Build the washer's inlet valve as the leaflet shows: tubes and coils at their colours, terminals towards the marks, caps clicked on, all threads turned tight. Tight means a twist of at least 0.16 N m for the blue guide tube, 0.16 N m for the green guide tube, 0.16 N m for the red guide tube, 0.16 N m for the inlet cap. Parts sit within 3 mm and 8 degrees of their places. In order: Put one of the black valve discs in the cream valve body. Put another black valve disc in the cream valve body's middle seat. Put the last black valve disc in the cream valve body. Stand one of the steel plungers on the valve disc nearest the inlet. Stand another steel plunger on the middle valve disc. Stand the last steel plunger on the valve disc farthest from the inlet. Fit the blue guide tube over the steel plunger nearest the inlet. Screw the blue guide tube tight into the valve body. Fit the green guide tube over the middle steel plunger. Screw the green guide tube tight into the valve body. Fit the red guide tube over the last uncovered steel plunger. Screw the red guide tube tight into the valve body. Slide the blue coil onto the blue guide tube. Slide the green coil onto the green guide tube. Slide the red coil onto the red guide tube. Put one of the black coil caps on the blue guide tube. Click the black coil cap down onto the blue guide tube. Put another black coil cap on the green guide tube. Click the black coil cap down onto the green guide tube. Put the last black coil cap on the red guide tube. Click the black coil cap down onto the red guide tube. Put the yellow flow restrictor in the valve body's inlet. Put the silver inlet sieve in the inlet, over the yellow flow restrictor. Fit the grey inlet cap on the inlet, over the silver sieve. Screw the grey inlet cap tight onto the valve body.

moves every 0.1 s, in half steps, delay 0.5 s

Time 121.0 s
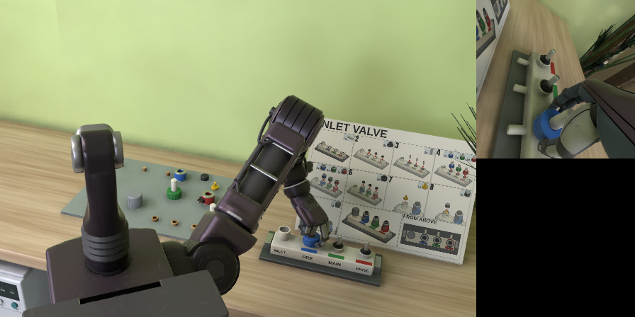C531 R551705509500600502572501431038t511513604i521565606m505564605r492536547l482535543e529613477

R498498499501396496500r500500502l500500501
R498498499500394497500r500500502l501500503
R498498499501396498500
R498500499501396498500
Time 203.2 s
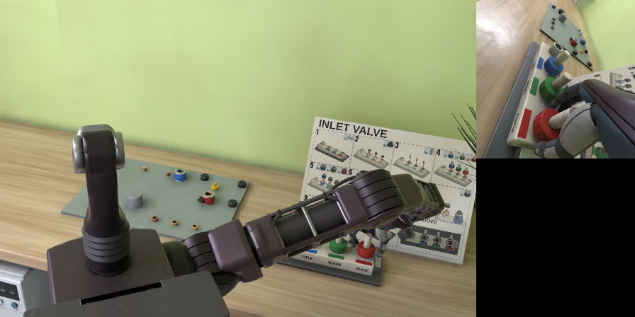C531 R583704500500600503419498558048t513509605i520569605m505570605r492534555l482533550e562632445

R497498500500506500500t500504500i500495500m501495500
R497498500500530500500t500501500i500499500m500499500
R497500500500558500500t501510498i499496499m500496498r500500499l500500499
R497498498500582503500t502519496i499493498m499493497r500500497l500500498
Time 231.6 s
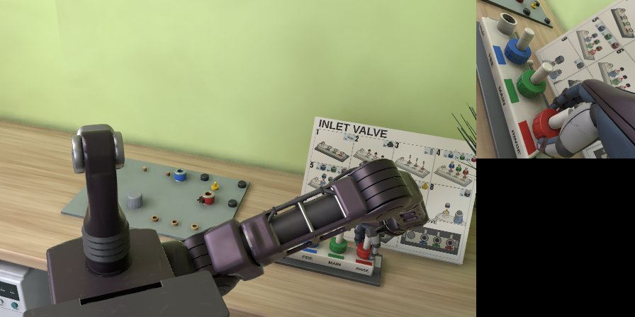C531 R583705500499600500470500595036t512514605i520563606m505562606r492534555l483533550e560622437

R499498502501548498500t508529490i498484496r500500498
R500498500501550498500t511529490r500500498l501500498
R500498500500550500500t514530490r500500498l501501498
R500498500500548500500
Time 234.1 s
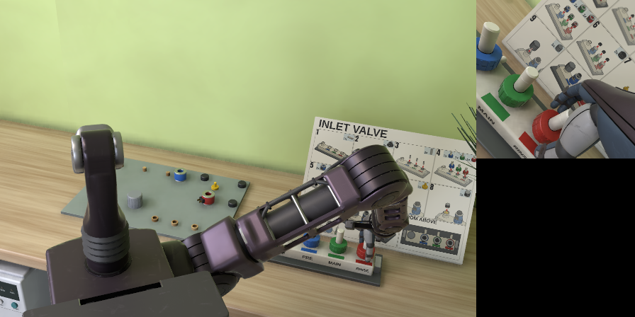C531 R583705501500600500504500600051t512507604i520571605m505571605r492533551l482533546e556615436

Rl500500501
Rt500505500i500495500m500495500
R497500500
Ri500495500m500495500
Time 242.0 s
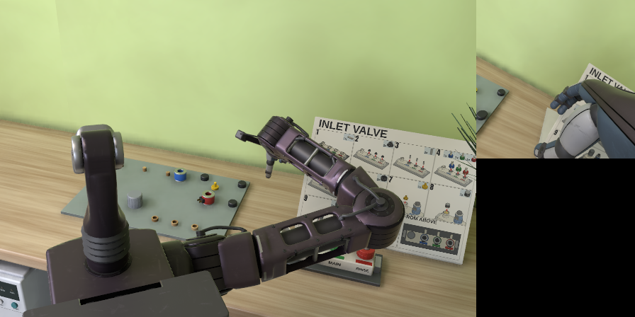C531 R526667527490597522542483589050t512508604i520570605m505571605r491534556l482533550e564642445

R378534562490456497500e434540605
R365520560493452493500e424508601
R362502550498452486500e415490594
R374490537501456481500
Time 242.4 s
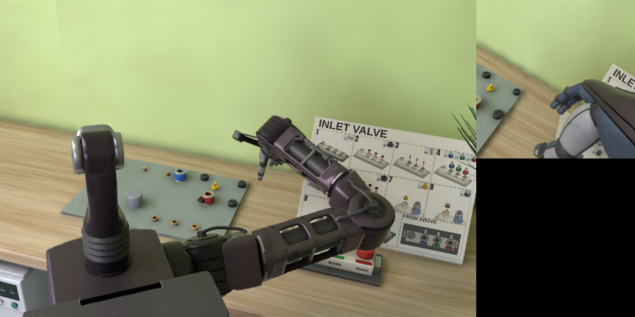C531 R519673533483598514532492594050t512508604i520570605m505571605r491534556l482533550e562651455

R390484526504462481500
R415482518506470482500
R441482509505480486500
R469488502503488492500
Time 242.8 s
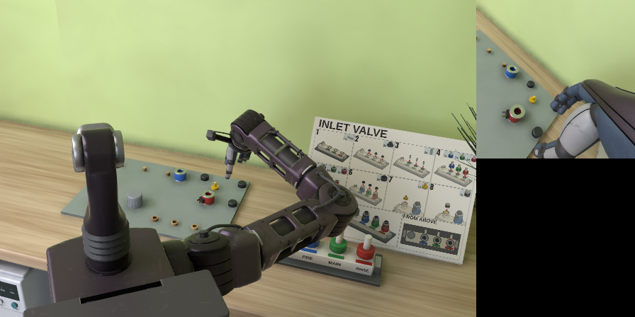C531 R496681546483599500501500600050t512508604i520570605m505571605r491534556l482533550e549658476

hold
R500498497
hold
hold
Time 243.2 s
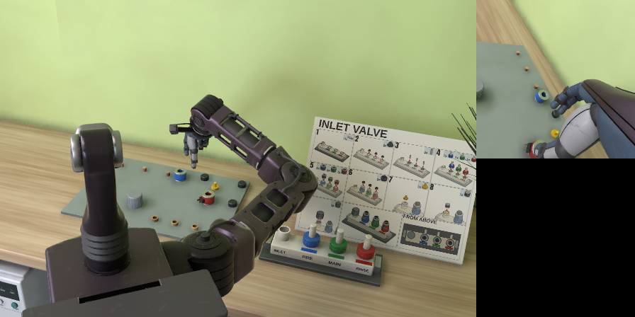C531 R474678553497600498474501597050t512508604i520570605m505571605r491534556l482533550e531657491

hold
hold
R501498496
hold
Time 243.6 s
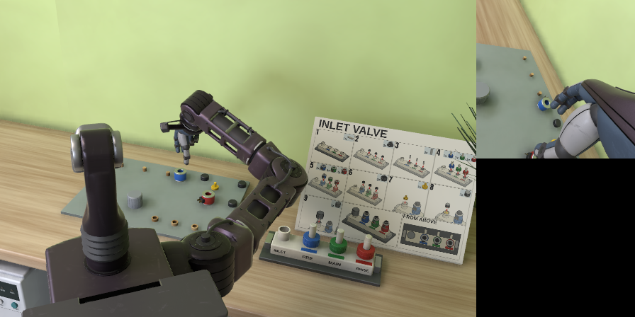C531 R470677553500600499469501595050t512508604i520570605m505571605r491534556l482533550e528656493

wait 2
R497488508502506501500t500503500i500499500m500499500
R495484521503514502500t500508500i500497500m500497500r500500499l501500499
R492496539504526505500t500501500i500499500m500499500r501500500l501500500
R490514552505534506500
R488526558507538507500
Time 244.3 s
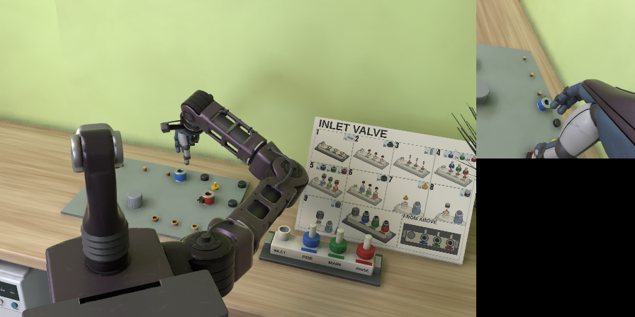C531 R470677553500600499469501595050t512508604i520570605m505571605r491534556l482533550e528656493

R488530558507538507500
R490534555508538506500r499500500
R491536553509538504500
R491540550511538505500
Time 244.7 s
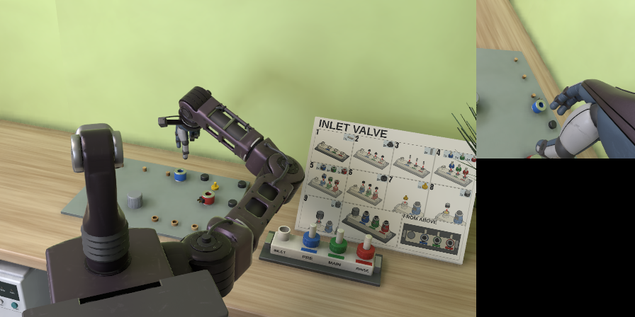C531 R469675558498600501478499598044t512513604i520569605m505569605r491534555l482533550e525655494

R490544547511538505500
R490548545509538504500e453474510
R491552540510538503500e447458511
R496550532510538503500e441488509
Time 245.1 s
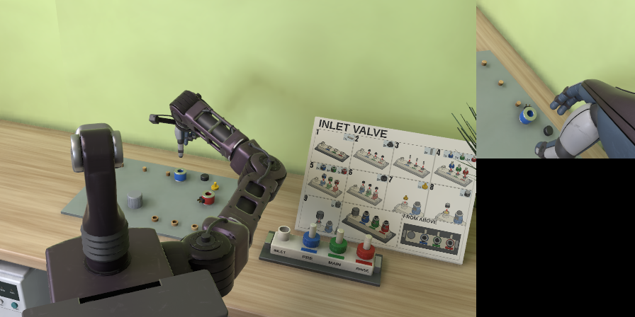C531 R467682570494600506505495600047t512510604i520569605m505570605r492534556l483533550e516657498

R494556522510536503500e438524507
R495554514509528501500e450530504
R496544505507520500500
R498522499504510501500
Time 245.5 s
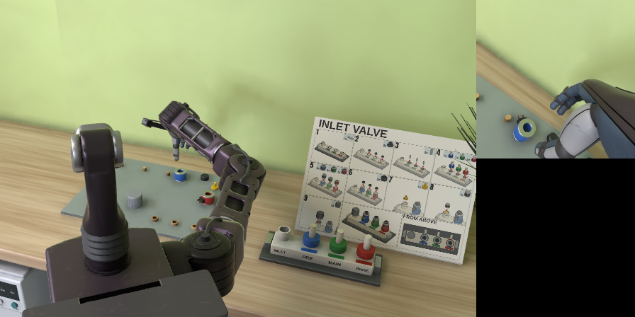C531 R465691581493599513532490594048t512509604i520569605m505570605r491534556l482533550e505658501

hold
hold
hold
R498504496
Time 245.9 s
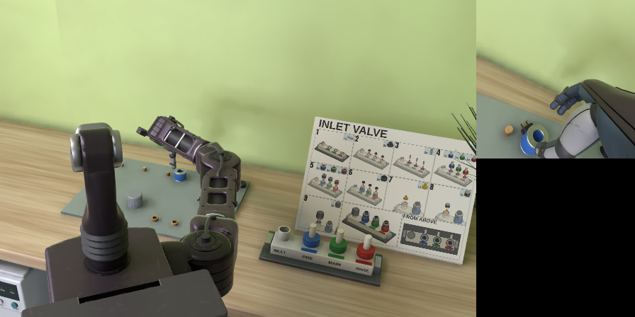C531 R464702587496598521554485583048t512509604i520569605m505570605r491534556l482533550e494659502

R498512496
R499522494
R498524496
R498522496
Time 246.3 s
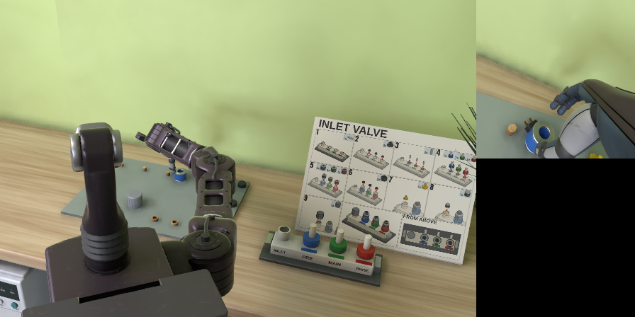C531 R465705587496597523558483580048t512509604i520569605m505570605r491534556l482533550e492660502

R500514497
R500506497
hold
hold
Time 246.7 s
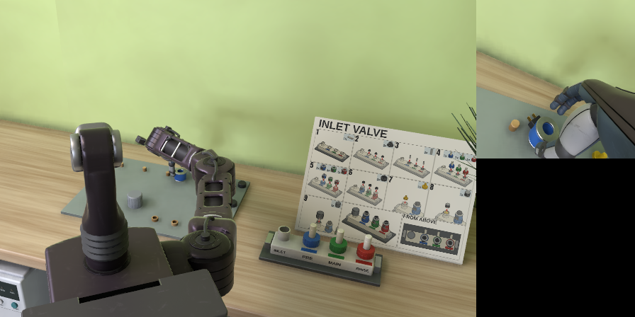C531 R464709587496597523558483580048t512509604i520569605m505570605r491534556l482533550e492662502

R500498497500502500500t500505500i500495500m500495500
R501498496
Rt500505500i500495500
Rt500504500i500495500m500495500
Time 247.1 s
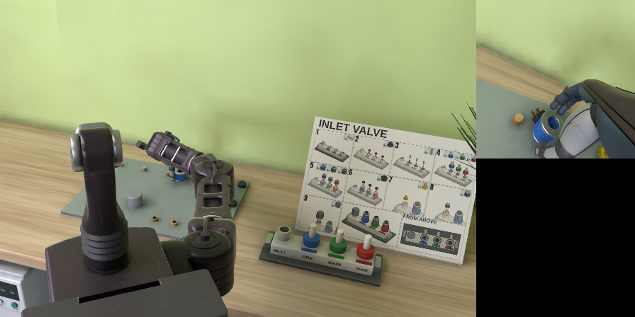C531 R464712587496597523558483580048t512509604i520569605m505570605r491534556l482533550e491664502

R500498497500502500500t500504500i500495500m500495500
Rt500504500i500495500
Rt500499500i500495500m500496500
R500496497i500499500m500495500
R500484497t500504499i499497499m500499499
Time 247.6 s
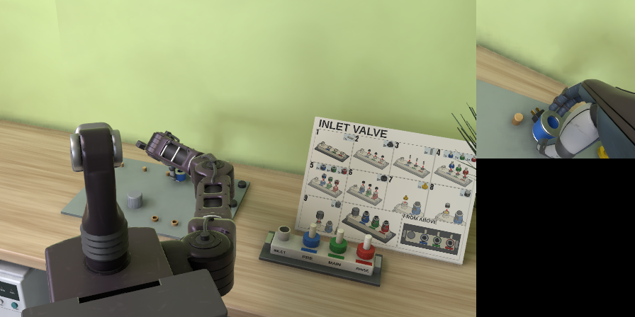C531 R465712587496597523558484580038t512514604i520564605m505565605r491534556l482533550e491664502

R502468494500496500500t501516497i499494498m500497498r500500498l500500498
R512452487500488500500t502524494i499490497m500494497
R527440473500482500500m500492498r500500497
R547438455500476500500t502522494i499488497m500490497l501500498
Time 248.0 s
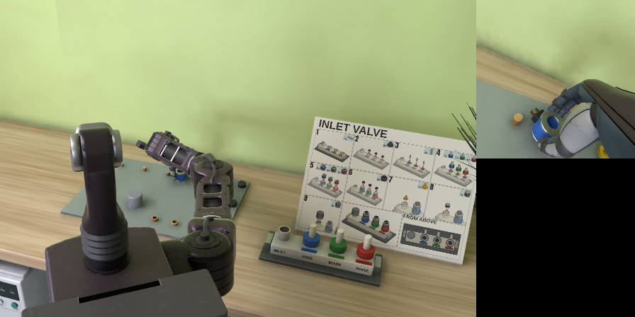C531 R465712587496597523559484579033t512515605i520560606m505560605r491534556l482533550e491664502

R562438441500472500500r500500498e629466472
R572446431500470500500r500500498l501500498
R577452428500468500500t503522494i498488497r500500498l500500498
R579460426498468499500
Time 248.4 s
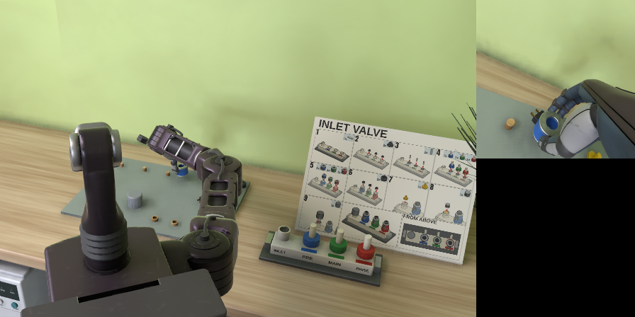C531 R466705585495597522555484582029t512518604i520559605m505560604r491534554l482533549e496661502

R580464427497468500500r500500498l500500498
R581468426497468500500
R584470422499468502500
R584474422500468500500r500501498l500501499
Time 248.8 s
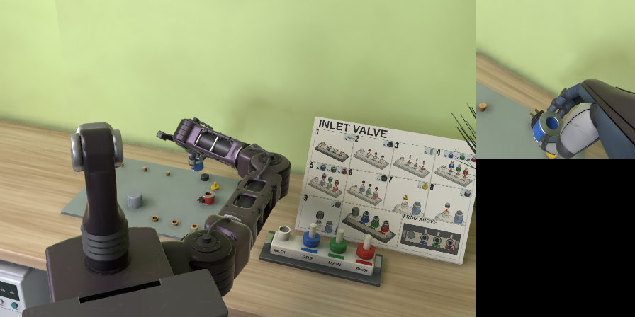C531 R479693573491597522537483591029t512518604i521559605m505559605r492533552l483533547e521655496

R582478424500468500500
R584480422500468500500
R582482424499468502500
R585484424497468500500e543514400
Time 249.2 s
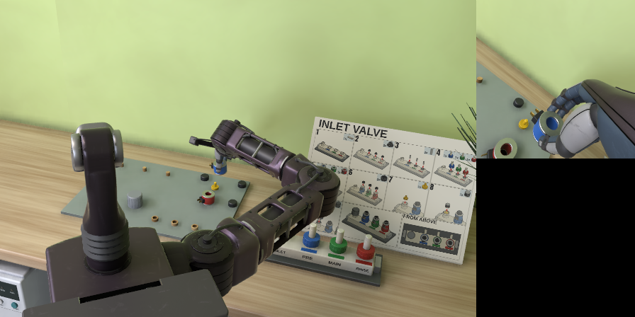C531 R496687559487597519516483597029t512518604i521559605m505559605r492533550l482533545e544653481

R582486424498468499500
R582488424500468500500r500501499l500501499
R583490427500470500500
R583496427500470500500e509526430
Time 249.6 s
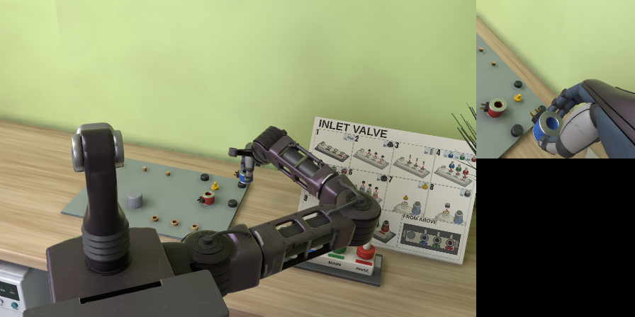C531 R513682543483597516494483598029t512518604i521559605m505559605r492534548l482534544e559654461

R579500429499470502500e504534446
R571508436499472502500
R562514446498476499500
R543522462498482499500e500504476
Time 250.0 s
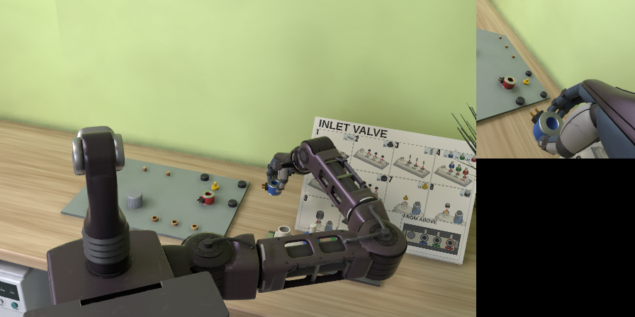C531 R531680527480597511472483595029t512518604i521559605m505559605r492535548l482535543e567656441

R524528478498488499500e501496486
R509528491498494499500e500496493
R501520498t504523493r500501500e501494496
R498514499e500500500
